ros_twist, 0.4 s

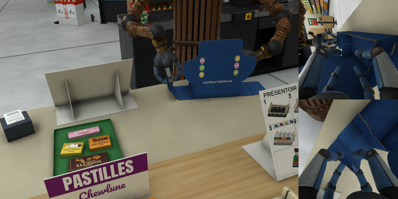R 693 -83 87, -6 23 -97, 96 28 1, 39, tips 0 -30 179, 29 0 179, 0 29 179, -29 0 179. L 606 218 118, 27 -86 -42, -74 9 -66, 64, tips 0 42 179, 42 0 179, 0 -42 179, -42 0 179. Base. Camera 2055 139 735, -85 -22 -49, -23 97 -5

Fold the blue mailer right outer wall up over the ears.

right_twist: {linear: {x: -0.018, y: 0.063, z: 0.016}, angular: {x: -0.55, y: -0.16, z: 0.00}}
right_gripper: {position: 0.040}
right_thumb: {thumb_x: 0.000, thumb_y: 0.000, thumb_z: 0.000}
right_index: {index_x: 0.000, index_y: 0.000, index_z: 0.000}
right_middle: {middle_x: 0.000, middle_y: 0.000, middle_z: 0.000}
right_ring: {ring_x: 0.000, ring_y: 0.000, ring_z: 0.000}
left_twist: {linear: {x: 0.000, y: 0.002, z: 0.000}, angular: {x: 0.00, y: 0.00, z: 0.00}}
left_gripper: {position: 0.067}
left_thumb: {thumb_x: 0.000, thumb_y: 0.000, thumb_z: 0.000}
left_index: {index_x: 0.000, index_y: 0.000, index_z: 0.000}
left_middle: {middle_x: 0.000, middle_y: 0.000, middle_z: 0.000}
left_ring: {ring_x: 0.000, ring_y: 0.000, ring_z: 0.000}
cmd_vel: {linear: {x: 0.000, y: 0.000}, angular: {z: 0.002}}
